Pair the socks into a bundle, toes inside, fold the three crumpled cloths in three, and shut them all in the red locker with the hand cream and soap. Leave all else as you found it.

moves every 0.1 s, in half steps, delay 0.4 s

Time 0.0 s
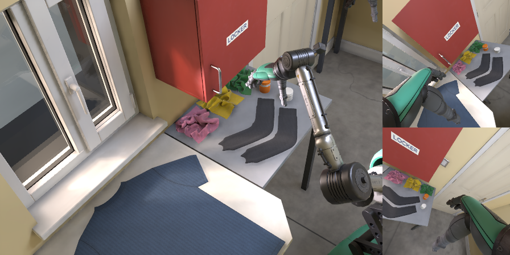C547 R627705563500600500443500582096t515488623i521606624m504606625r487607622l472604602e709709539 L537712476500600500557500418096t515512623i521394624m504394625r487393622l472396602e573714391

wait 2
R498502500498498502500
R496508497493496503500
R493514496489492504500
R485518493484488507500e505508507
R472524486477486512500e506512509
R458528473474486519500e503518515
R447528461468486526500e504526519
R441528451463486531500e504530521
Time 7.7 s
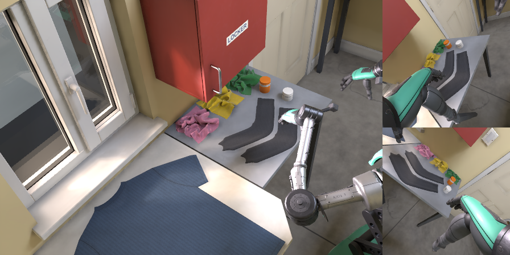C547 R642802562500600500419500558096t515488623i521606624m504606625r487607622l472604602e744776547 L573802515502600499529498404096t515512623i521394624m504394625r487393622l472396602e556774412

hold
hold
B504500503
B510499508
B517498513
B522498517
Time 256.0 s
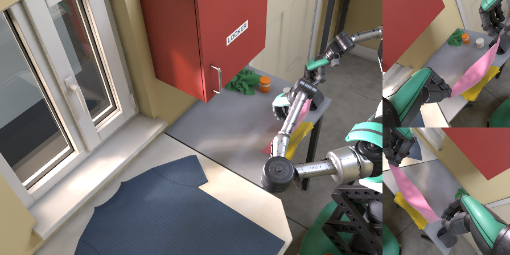C547 R599787565510599491408513536000t514542622i520555625m504554624r488551622l472553610e690757600 L564787523511599491559487420000t513456625i521450626m503451626r488453622l472451609e539756430

hold
hold
hold
hold
hold
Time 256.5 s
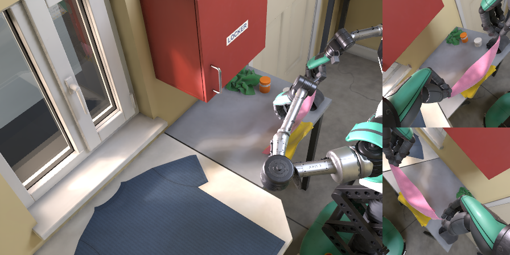C547 R600785564513599489408516536000t514542622i520555625m504554624r488551622l472553610e689756600 L565785522513599489558483421000t513456625i521450626m503451626r488453622l472451609e539755431

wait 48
R502498498498500498500 L501500496498500498500
R507498497496500497500 L503498495497500495500
R509498498495500495500 L506498491495500495500
R513498497495500493500 L506496489495500495500
R513496497495500493500 L506496489495500493500
R511496496495500493500 L506498489495500493500
R509498498495500495500 L506498491495500495500
R507498497497500495500 L503498495495500495500
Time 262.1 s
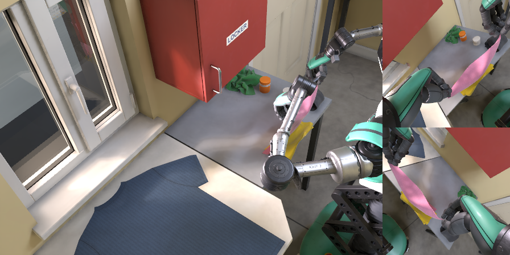C547 R601785564516598486409520535000t514542622i520555625m504554624r488551622l472553610e689756600 L566785520516598486558480421000t513456625i521450626m503451626r488453622l472451609e539755431

R504498499498500498500
hold
hold
hold
hold
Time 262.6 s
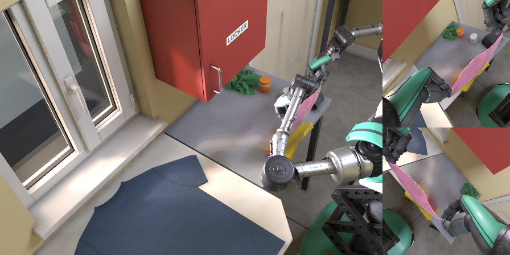C547 R604785563521596483410526535000t514542622i520555625m504554624r488551622l472553610e689755600 L567784518521596482557473422000t513456625i521450626m503451626r488453622l472451609e539754431

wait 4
R501510494 L501508494
R502520490 L500520490502500502500
R500530488502500502500 L500530488e504504472
R498534487 L501534486502500502500e505506475
R500538490502500502500 L500536488504500503500
R499540494503500505500 L500540492504500503500
R498538500503500505500 L496538499504500503500
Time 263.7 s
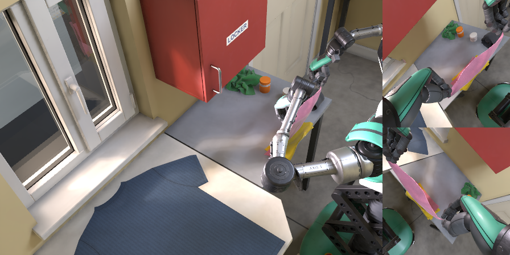C547 R604787562521596483410526534000t514542622i520555625m504554624r488551622l472553610e689756600 L567787517521596483557474422000t513456625i521450626m503451626r488453622l472451609e539755429

R495536503503500505500 L493536503503500505500
R490534508505500505500 L490534508503500505500
R485536511505500505500 L485536513505500505500
R481536514503500505500e500506500 L483536515505500505500
R478536518503500505500 L480534516503500505500
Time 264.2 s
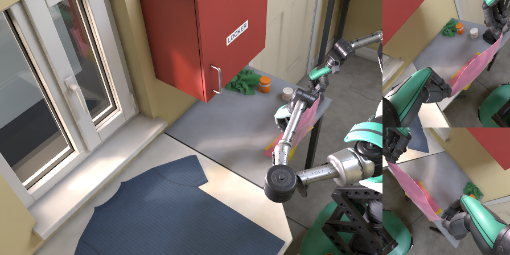C547 R603797560518597485409522535000t514542622i520555625m504554624r488551622l472553610e691760600 L566797515518597485557477421000t513456625i521450626m503451626r488453622l472451609e541758424

R476532520503500505500 L476532520503500505500
R473532521503500505500 L471532523
R468532526 L466532526504498503500
R463532531504500503500 L463530529
R461528531 L461530531504500503500e497504516
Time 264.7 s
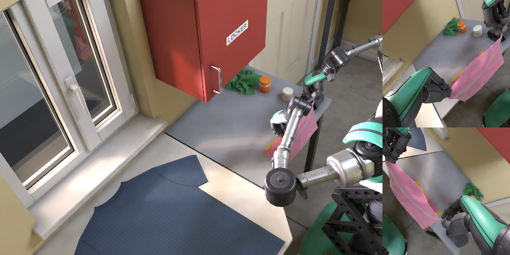C547 R599807563514598488408517536000t514542622i520555625m504554624r488551622l472553610e691762600 L562807518514598488558482421000t513456625i521450626m503451626r488453622l472451609e541762424

R461526531502500502500 L461528531e496504518
R461524531503500505500 L461522531503500505500
R461524533505500505500 L461522531503500505500
R459520532503500505500 L459520532505500505500
R461518531503502505500 L459518530505500505500
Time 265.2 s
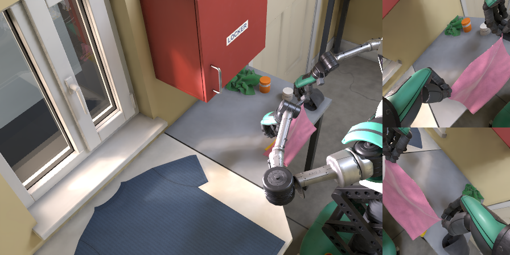C547 R590815571512599491408515536000t514542622i520555625m504554624r488551622l472553610e687766600 L553816526512599490559485420000t513456625i521450626m503451626r488453622l472451609e540766428

R468514526503500505500 L468516526503500505500
R476510518503500505500 L476510520
R488504510 L488504510502500502500
hold
hold
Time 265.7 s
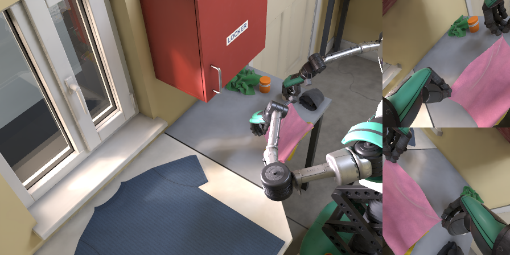C547 R579822580509599493407511536000t514542622i520555625m504554624r488551622l472553610e680769599 L542822535508599493559489420000t513456625i521450626m503452626r488453622l472451609e540768433

hold
R500500500
hold
hold
hold
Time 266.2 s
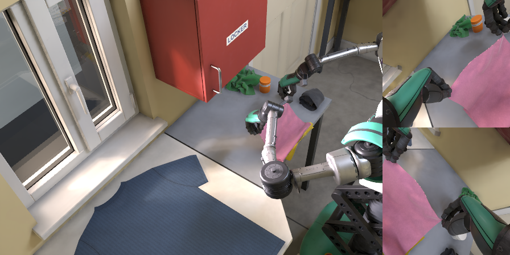C547 R576823582507600494407509536000t514542622i520555625m504554624r488551622l472553610e678770599 L539823538507600494559491420000t513456625i521450626m503452626r488453622l472451609e540769435

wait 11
R497500504 L497500504
R493500507 L493502505
R490502508 L490502508
R490502508 L490502510
R490502508 L490502508
R493500507 L493500505
L498500502
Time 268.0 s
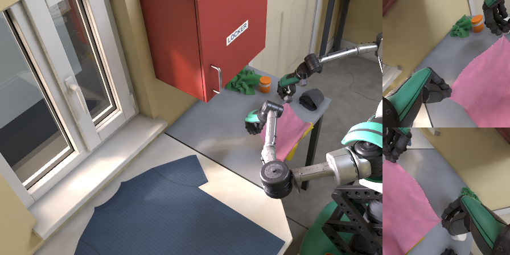C547 R575823583507600494407509536000t514542622i520555625m504554624r488551622l472553610e678771599 L538823538507600494559491420000t513456625i521450626m503452626r488453622l472451609e540769436

hold
L500500500
R500500500
R500500498
R506502493e506494501 L505502495
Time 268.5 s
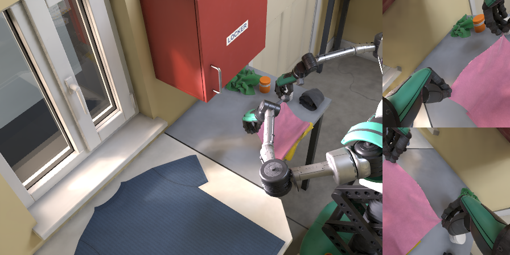C547 R573824585507600494407508536000t514542622i520555625m504554624r488551622l472553610e676771599 L536824540507600494559491420000t513456625i521450626m503452626r488453622l472451609e540770437

R513504488e510494502 L513504488
R519506486 L520506482
R524510480 L522508480
R527510479502500502500 L524510480502500500500
R527512479 L527512479502500502500
R529512477503500505500 L529512475503500505500
R529512475505500507500 L531512476505500505500e505500475
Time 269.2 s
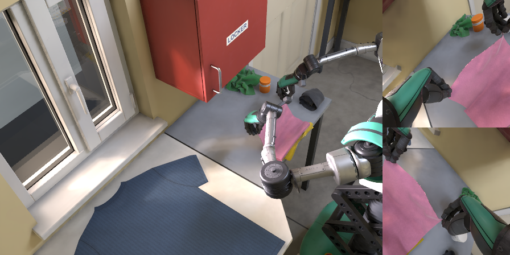C547 R575825583507600494407508536000t514542622i520555625m504554624r488551622l472553610e678770599 L538825538507600494559491420000t513456625i521450626m503452626r488453622l472451609e540770436

R529514475505500507500 L531514476507500507500e505500475
R529516477507500507500 L529514477506500509500
R529520477509500508500 L529518477506500509500
R529522479510500510500 L527520477508500510500
R529524477510500512500 L529524477512500513500
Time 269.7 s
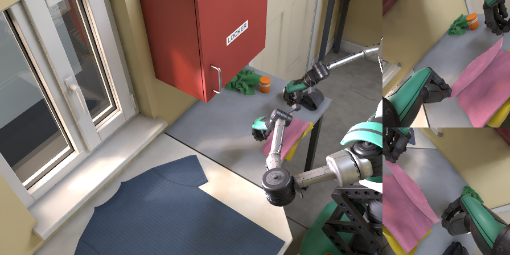C547 R582828577503600497407504537000t514542622i520555625m504554624r488551622l472553610e685772598 L545828532504600497559495420000t513456625i521450626m503452626r488453622l472451609e541771429

R531526478511500515500 L529526477511498515500
R527524477513500517500 L529524477511500515500
R524524480511500515500 L524522480511500515500
R520520484510498512500 L519520486510500512500
R515514489507498507500 L515514489508500510500
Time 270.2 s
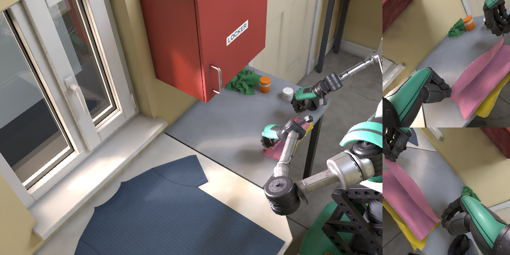C547 R590833571494600505407492537000t514542622i520555625m504554624r488551622l472553610e692774597 L552833526494600505559508420000t513456625i521450626m503452626r488453622l472451609e544774423

R507508493503500505500 L507508493
L502502498
hold
hold
R507500497504500503500 L505502497502500502500
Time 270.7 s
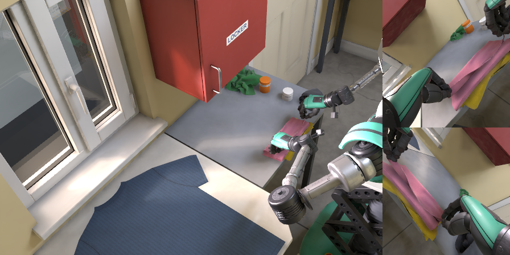C547 R595839566482597515409478535000t514542622i520555625m504554624r488551622l472553610e698778595 L558839521482597515557523421000t513456625i521450626m503452626r488453622l472451609e547779418

R512502492505500505500 L508502491505500507500
R514504491507500507500 L510502490507500507500
R512504490505500507500 L508504491505500507500
R507502493503500505500 L505504495503500505500
L502500498
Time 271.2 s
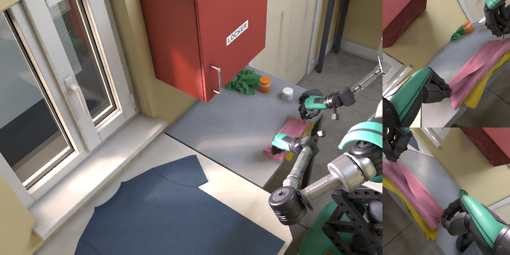C547 R596839566480597516409476535000t514542622i520555625m504554624r488551622l472553610e699779594 L559839521481597516557524422000t513456625i521450626m503452626r488453622l472451609e547779418

hold
hold
hold
R502498500
R504498501t501501500i500498499m500501500r500502500l500502500 L503498496t503490497i500507498m501503499r500499500
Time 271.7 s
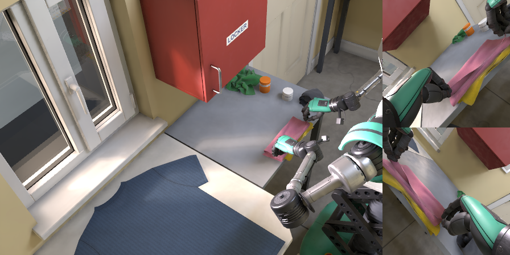C547 R598840564476595520411470534000t514542622i520555625m504554624r488551622l472553610e701780593 L560840519476595520556530423000t513456625i521450626m503452626r488453622l472451609e548781416

R504498499t501495501i500502500m500505501r500507500l500505500 L503498495t502499499i501497500m501497499r500494500l499495500
R505498497t501492502i501504500m500506501r500508500l499508500 L503498495i500501499m501499499r500497500l500497500
R507496497t500488502i500509501m500509501r500508499l500508500 L505496495t501505499i500495500m501493499r500492500l500493500
R506496499t500494501i500504500m500503500r500505500 L506496493t502501499i500498500m501497499r500498500l501498500
R507496497t500492500i500507500m500507500r500509500l501507500 L504496493t502506498i500496499m500492499r500493500l501494500
R507496497t500498500i500501500m500502500r500504501l500504500e501490504 L504496493t502501499i500495500m500498500r500499500l501498500
R507496497t500493500i500507500m500507500r500508500l500508500 L503496495t501505500i500492500m500494500r500493500l500494500
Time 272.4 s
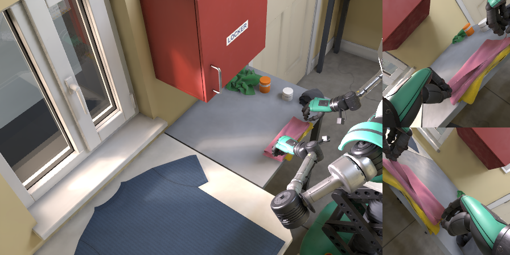C547 R599840564476595520411470534004t515538623i521557625m504558625r488556622l472558610e702779593 L561840519476595520556530423000t514458625i521450626m504449626r488450622l472448609e548781415

R504498499t500498500i500502500m500502500r500503500l500503499 L503498495t500503501i500493501m500498501r500496500
R504498499t500493500i500508500m500507500r500507500l500508499 L503498496t500508500i500490500m500493500r500491500l500493500
Rt500494500i500506500m500506500r500506500l500506500 L503498496t500512500i500487500m500489500r500490500l500491500
L502498498t500514500i500486500m500487500r500490500l499487500
Rl500502500 Li500490500r500490500l500490500
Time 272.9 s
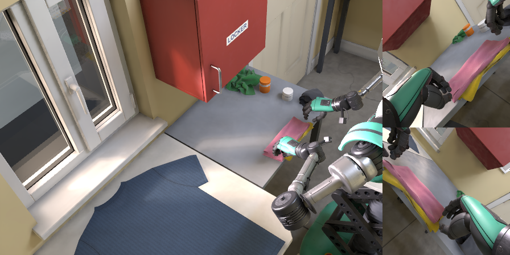C547 R600839563476595520411470534021t515529624i521565625m504565625r488565622l472567610e702778594 L562839517476595520556530423004t515463624i521446625m504443625r488444622l473442609e549780414

Lr500494500l500493500
hold
R500496500m500499500 L500496500500500498500i500499500m500499500r500498500l500498500
R498484502496502499500r500499500 L496486501503498495500i500499500e496484497
R494468507494506501500t500501500m500501500l500499500 L491472502506496489500t500501500i500498500m500498500l500498500
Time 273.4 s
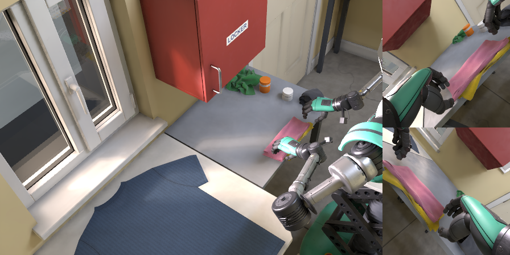C547 R601838563476595520411470534037t515521624i521573625m504573625r488574622l472576609e703777594 L562838516476595520556530423035t515478624i521429626m504428625r488430622l472427610e549780413

R489454512491508502500t501505499i500498500m500499500 L485462501507496483500i500499500m500499500
R485450515489512502500t500501500r500499500l500498500 L481456502508494479500t500501500i500499500m500498500r500499500
R480452518491514502500t500502500i500499500m500499500 L478454506511494476500t500501500m500499500
R475460523493514503500t500506500i500497500m500498500r500499500 L478458510513496474500t500502500i500499500m500499500r500498500l500499500
R467470530496516501500t500501500i501500500m500500501r500499500 L473466513513496474500i500499500
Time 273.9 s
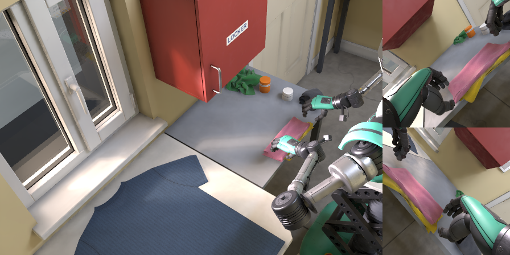C547 R600835564476595518411471536037t515521624i521573625m504573625r488573622l472576609e703776594 L561835517480595522558530424039t515480624i521426625m504426625r487425622l472424610e548777412

R458480536498520500500t500504499i500497500m500498500r500499500l500499500 L471472514511498474500t500502500i500498500m500499500r500498500l500498500
R445486548500524500500t500497500i500501500m500499500r500499500 L465476520512498472500
R436486556500526500500t500498500r500499500l500499500e435512507 L461478523512498470500i500498500m500498500l500498500
R430488563500528500500t500497501i500501500m500499500e428510504 L460480525514498470500t500501500r500499500
R425490566502528500500m500501500r500499500l500499500e427510499 L460480525514498472500t500502500m500498500r500499500
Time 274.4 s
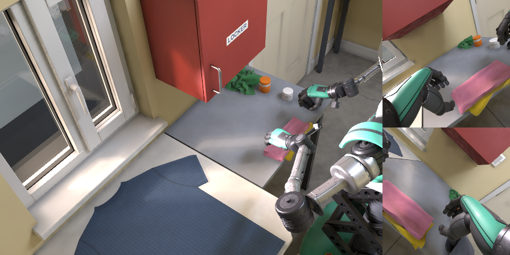C547 R594824570476596514417472549029t515527624i521570625m504571625r488572622l472574609e700774596 L556824519500595531567523430042t515482624i521425625m504424625r487424622l472422610e549769406

R427492567502528500500t500503500i500498500m500499500e427510495 L463484521513498474500i500499500
R430494565502528500500t500501500i500499500e428510492 L467486520515498477500r500499500
R434498562502528500500t500504499i500499500e429510488 L471488521515498477500
R436500563502528502500t500499500i500501500r500499500l500499500e430506484 L474488519517498479500i500499500r500499500l500499500
R436506563502528502500i500499500 L478492520517498479500
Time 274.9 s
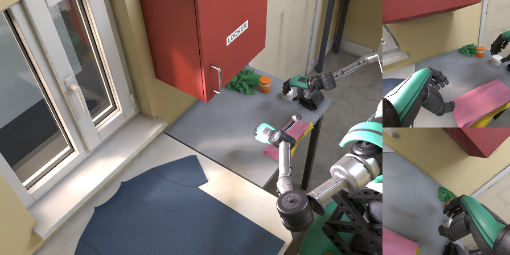C547 R577821586481596519431473568032t515524624i521571625m504570625r488571622l472573609e682777597 L547818526525588541573511433046t515484624i521423625m504422625r487422622l472420610e549766405

R436508565502528500500i500501500 L480492520517496479500m500499500
R440510563502528500500t500504500i500498500m500499500 L482492521514496482500
R445512560502526500500t500501500i500499500 L484492517511498484500t500501500r500499500l500499500
R452516554502518500500t500503500i500498500 L489494514511498488500
R459516549502512502500t500498500i500499500e452492474 L494496509507498493500
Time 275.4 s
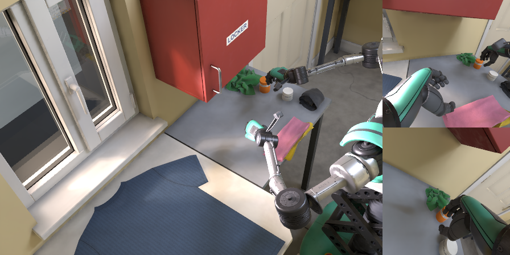C547 R560821604486596523451473583029t515526624i521570625m504569625r488569622l472572609e662779594 L541815532542574553576504435048t515485624i521421625m504421625r487421622l472419610e548766407

R470522545i500500501e464494478 L497498504503500496500
R477528542i500501500
R482536539
R485540536
R490538529
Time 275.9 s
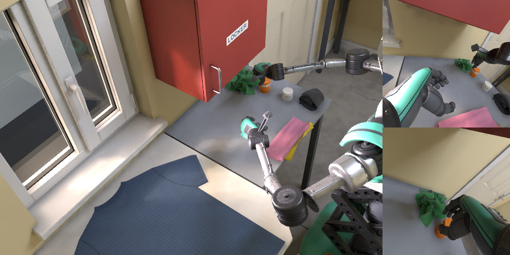C547 R546825619492596525469474591026t515527624i521568625m504568625r488569621l472571609e644779586 L537813537550562561577500437049t514485624i521421625m504421625r487420622l472418610e547767410

R494530521
R498516512
hold
R502500500502500500500
hold
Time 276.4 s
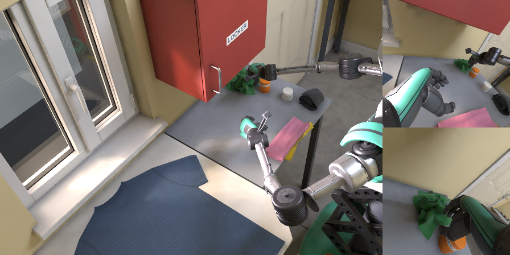C547 R541834629491596525470473592028t515525624i521569625m504568625r488569621l472571609e637780580 L537813537550562561577500436050t514486624i521421625m504421625r487420622l472418610e547767410

R502502502l500499500
R498510510i500499500
R495518515500498500500
R492524519
R492526519500498500500i500501500r500499500
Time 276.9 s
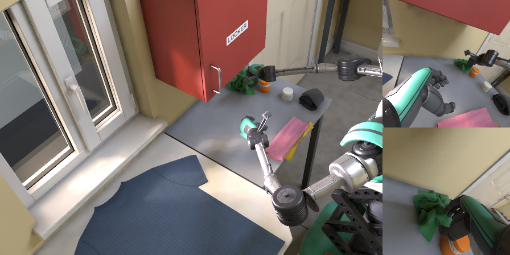C547 R541836631491596526470472591028t515525624i521569625m504568625r488569621l472571609e636780578 L537813537550562561577500436050t514486624i521421625m504421625r487420622l472418610e547767410

R495524515t500504500i500499500m500499500
R496522509t500501500
R496522507t500503500i500498500
R499520506t500499500i500501500
R502514502i500501500
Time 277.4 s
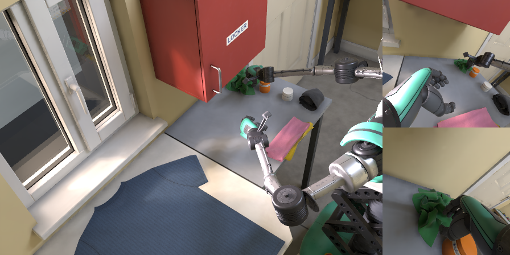C547 R539841635491596526468473591028t515525624i521568625m504568625r488569621l472570609e631781574 L537813537550562561577500436050t514486624i521421625m504421625r487420622l472418610e547767410

R502510500e486498479
Re491498486
Ri500499500
hold
Rt500498500
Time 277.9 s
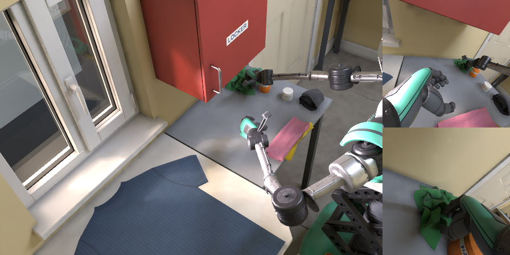C547 R539847637491596526468473591025t515527624i521568625m504568625r488568621l472570609e623780564 L537813537550562561577500436050t514486624i521421625m504421625r487420622l472418610e547767410

Rt500501500i500498500m500498500r500498500l500497500
Rt500502500i500499500m500499500r500494500l500494500
Rt501506499i500497499m500499499
Rt501509498i500496499m500498499l501496500
Rr500498500
hold
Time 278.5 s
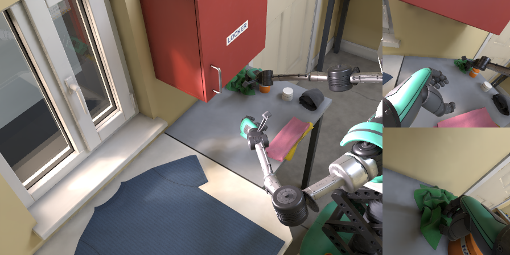C547 R539847637491596526468473591025t515527624i521567625m504567625r488568621l472570609e622780562 L537813537550562561577500436050t514486624i521421625m504421625r487420622l472418610e547767410

Ri500498500m500498500r500498500l500499500
Rt500502500
Rl500498500
Rt500502500i500498500m500499500r500499500l500498500
Rt500502500m500498500r500498500l500498500
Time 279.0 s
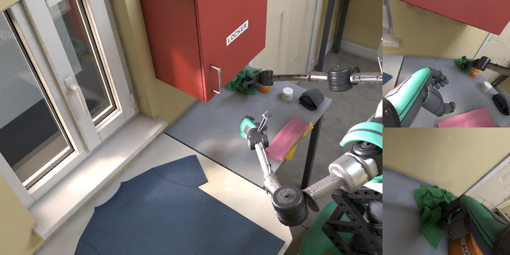C547 R539847637491596526468472591011t516537622i521561624m504564624r488561621l473564609e622780562 L537813537550562561577500436050t514486624i521421625m504421625r487420622l472418610e547767410

Ri500498500l500498500
Rt500502500i500498500m500498500r500498500l500498500
Rm500498500r500498500
Rt500502500i500498500l500498500
Rm500498500r500498500
Rt500502499i500498499l500498500
Rm500498500r500498500
Rt499502500i500498500
Rl500499500
hold
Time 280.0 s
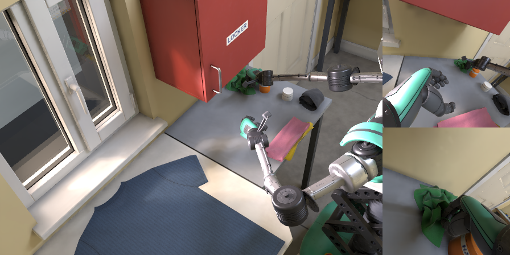C547 R539847637491596526468472591002t516541622i521557624m504559624r488557622l473559609e622780562 L537813537550562561577500436050t514486624i521421625m504421625r487420622l472418610e547767410

Rt500503499i500497499m500498500r500499500l500498500
Rr500498500
R498496500500498500500t500504499e510502512 L498500498
R497488495e527508536 L497500493500498500500
R496480489502496500500e541510551 L494500489
R493474482502492500500i500496499m500498499l500499500 L493500486500498500500
R491474476502490500500 L491500486
R489472471500490500500r500499500 L491500484502496498500
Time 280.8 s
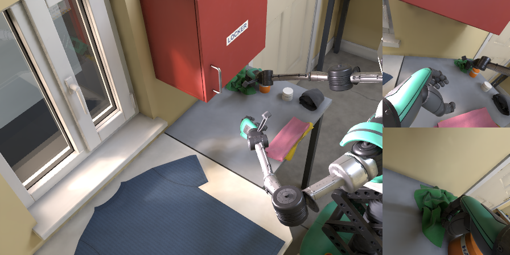C547 R539847637491596526467472590000t516542622i521556624m504557625r488553621l472555609e623780563 L537813537550562561577500436050t514486624i521421625m504421625r487420622l472418610e547767410

R486476467500488500500i499496499 L489498482
R480480459500482502500 L490498480500496500500
R475484452500478500500 L490498480500496500500
R469486443500476500500t500505499 L488500479502496498500
R468486438500476500500m500498500 L487500481502496498500
